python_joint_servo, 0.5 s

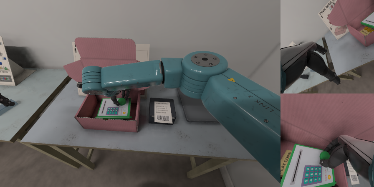R joints 101 -7 -97 80 60 -102 120, 524 49 99, 0 0 -100, 82 -58 0, 33, tips 15 22 124, 21 69 125, 3 70 125. L joints 10 61 36 132 70 -101 23, 399 418 201, 0 0 -100, -100 0 0, 96, tips 15 12 123, 21 -106 124, 4 -106 125. Torso joints 236. Base. Head -6 46. Camera 179 -8 491, 69 -7 -72, -10 -99 0
right.servo_j([1.760, -0.115, -1.701, 1.395, 1.044, -1.781, 2.101])
right.gripper.move(0.033)
right.move_thumb(0.015, 0.022, 0.124)
right.move_index(0.021, 0.069, 0.125)
right.move_middle(0.003, 0.070, 0.125)
left.servo_j([0.169, 1.073, 0.635, 2.303, 1.219, -1.756, 0.393])
left.gripper.move(0.096)
left.move_thumb(0.015, 0.012, 0.123)
left.move_index(0.021, -0.106, 0.124)
left.move_middle(0.004, -0.106, 0.125)
torso.move(0.236)
base.move(0.000, 0.000, 0.000)
head.move(-0.101, 0.799)

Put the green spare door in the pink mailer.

right.servo_j([1.600, -0.116, -1.685, 1.357, 0.880, -1.773, 2.086])
right.gripper.move(0.018)
right.move_thumb(0.016, 0.039, 0.120)
right.move_index(0.020, 0.059, 0.122)
right.move_middle(0.004, 0.065, 0.123)
left.servo_j([0.165, 1.069, 0.635, 2.304, 1.216, -1.755, 0.391])
torso.move(0.237)
